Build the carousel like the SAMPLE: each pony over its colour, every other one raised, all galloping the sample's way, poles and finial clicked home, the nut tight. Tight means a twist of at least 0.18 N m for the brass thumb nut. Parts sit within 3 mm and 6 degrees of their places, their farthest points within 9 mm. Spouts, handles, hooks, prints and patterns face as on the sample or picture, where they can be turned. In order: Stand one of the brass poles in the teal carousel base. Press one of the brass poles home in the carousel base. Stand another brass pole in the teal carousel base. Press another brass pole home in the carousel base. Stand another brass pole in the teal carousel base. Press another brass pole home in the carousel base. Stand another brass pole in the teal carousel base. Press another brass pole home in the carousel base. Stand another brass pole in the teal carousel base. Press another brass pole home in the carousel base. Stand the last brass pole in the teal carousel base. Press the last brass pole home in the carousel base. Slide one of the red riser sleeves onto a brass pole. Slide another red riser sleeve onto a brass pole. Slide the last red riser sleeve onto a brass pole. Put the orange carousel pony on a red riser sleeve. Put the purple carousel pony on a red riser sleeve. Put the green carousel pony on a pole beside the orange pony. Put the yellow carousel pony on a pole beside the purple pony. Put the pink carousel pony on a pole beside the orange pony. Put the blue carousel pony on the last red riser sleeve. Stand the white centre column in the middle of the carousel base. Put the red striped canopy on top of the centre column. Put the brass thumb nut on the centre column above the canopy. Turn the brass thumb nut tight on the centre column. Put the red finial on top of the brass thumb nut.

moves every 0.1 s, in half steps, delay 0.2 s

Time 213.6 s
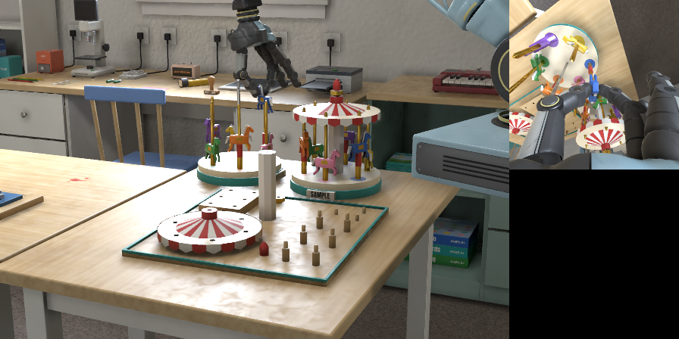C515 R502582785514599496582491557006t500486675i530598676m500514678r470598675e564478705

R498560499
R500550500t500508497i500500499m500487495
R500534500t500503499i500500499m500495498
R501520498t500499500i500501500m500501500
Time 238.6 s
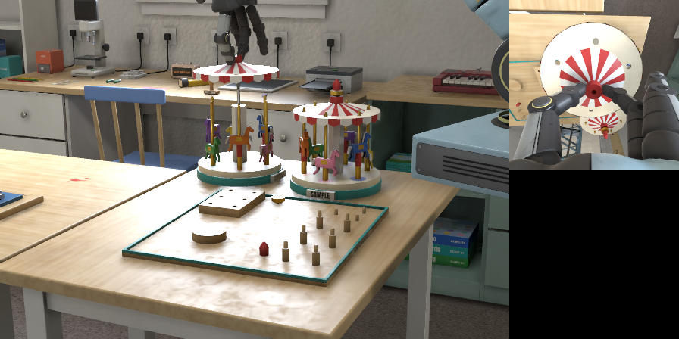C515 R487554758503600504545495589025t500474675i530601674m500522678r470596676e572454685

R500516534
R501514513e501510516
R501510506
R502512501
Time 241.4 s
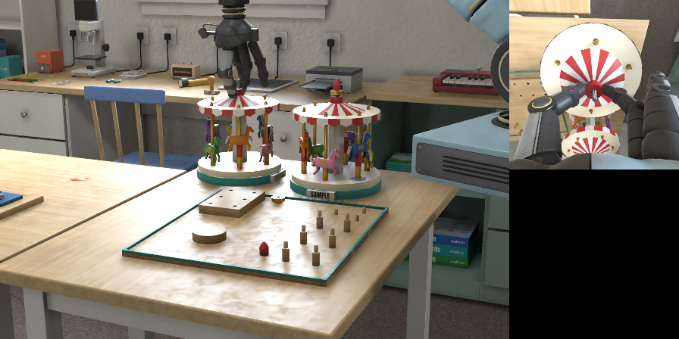C515 R488577771502600505545494589027t500473676i530603674m500523678r470594676e567466696

Rt500499500i500498501m500500499
Rt500497500i500501500m500503499r500505497
Rt500493500i500509495m500507499r500513493
Rt500492500i500514491r500517490
Ri500518487m500504500r500516490
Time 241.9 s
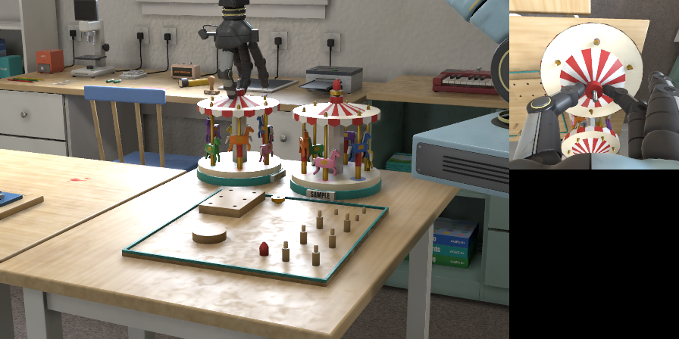C515 R488577771502600505545494589031t500471676i530601674m500525678r470596675e567466696

Rt500499500i500513490r500514490
R500496500t500502500i500506495r500511492
R500484500i500505496m500499500r500509493
R500468500i500505496
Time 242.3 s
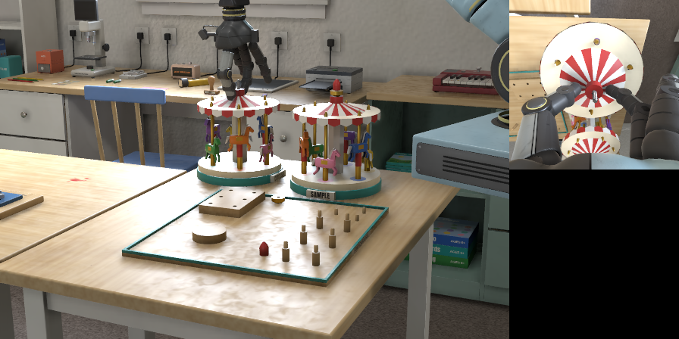C515 R488578771502600505545494589043t500465676i530618663m500531678r470615664e567466696

R500462500i500508493
R499466502i500505495
R499482502r500501499
R500494500
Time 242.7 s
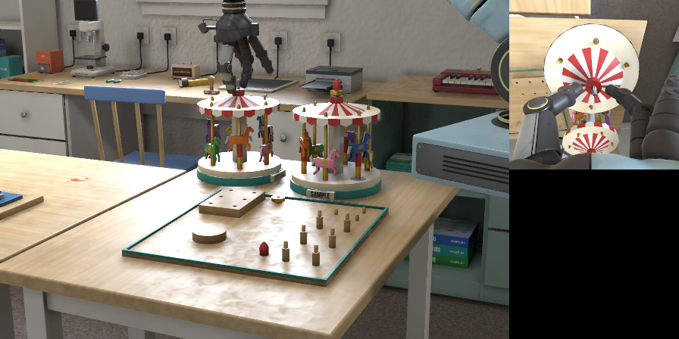C515 R488572771502600505545494589041t500467676i530622659m500530678r470624658e568465695

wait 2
Rm500501500
Rt500492503m500509503
Rt500472506m500528505
Rt500453504m500547503
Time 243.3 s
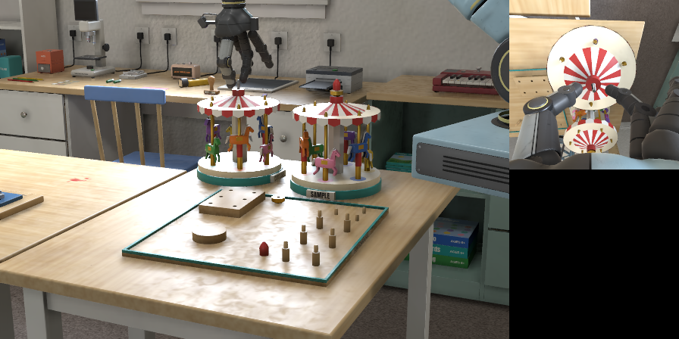C515 R488570771502600505545494589040t500467676i530625657m500530678r470625657e568464695

Rt500450498m500549498
Rm500535495
Rt500479494
Rm500506498
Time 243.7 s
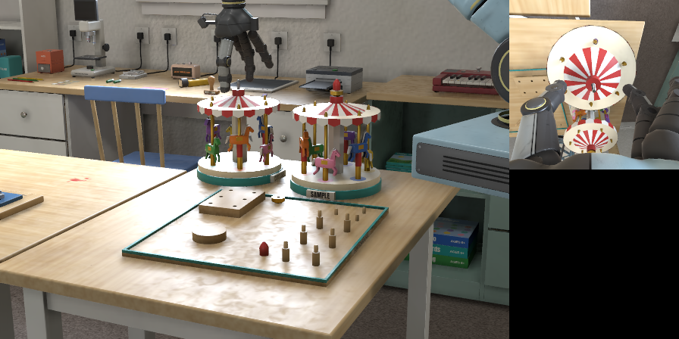C515 R488570771502600505545494589122t500428682i530625657m500574683r470625657e568464695

hold
R503498500t500499499m500499500
R510494500500498500500t500504499m500495499
R516488499500496500500t500507499m500492499
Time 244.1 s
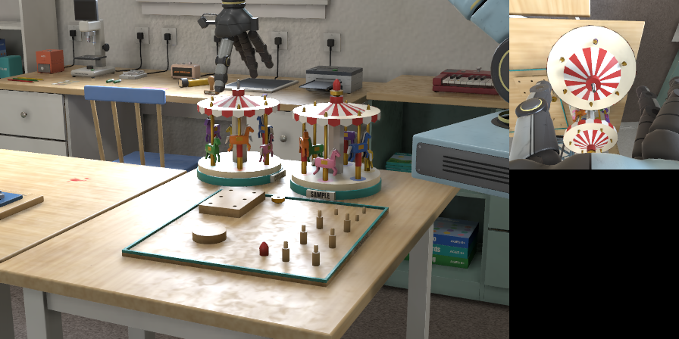C515 R488570771502600505545494589152t500409677i530625657m500590679r470625657e568464695

R521484495500494500500t500509499m500490499
R525482489500490500500t500510500m500490500
R532484476500484500500t500510500m500490500
R536486464500480500500t500508500m500489500
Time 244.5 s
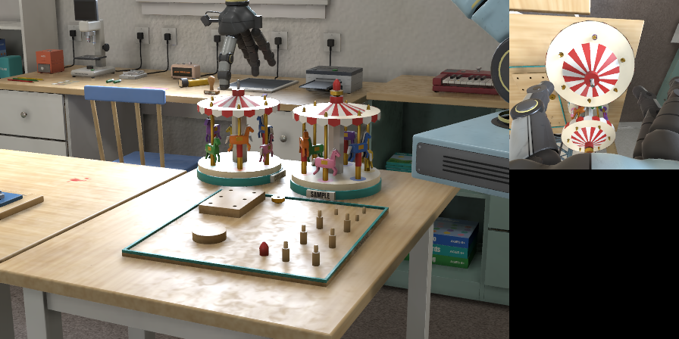C515 R490568770502600505543494590143t500416676i530625657m500582678r470625657e570462694

R533488455500476500500t500506500m500489500
R530494448500472500500t500506500m500489500
R528500444498470499500t500507500m500489500
R526504440498470499500t500507500m500488500e535468479
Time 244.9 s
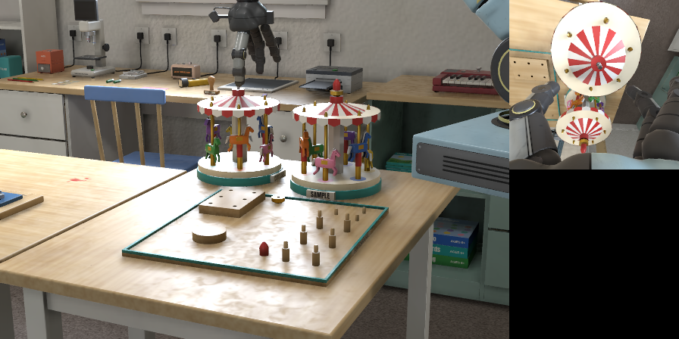C515 R497566764501600506530494595120t500426676i530625657m500569678r470625657e577454689

R524506440498472499500t500508499m500488500
R520510438500472500500t500508499m500488500
R519514437500472500500t500509499m500488495
R516516437498470499500t500509500m500488490
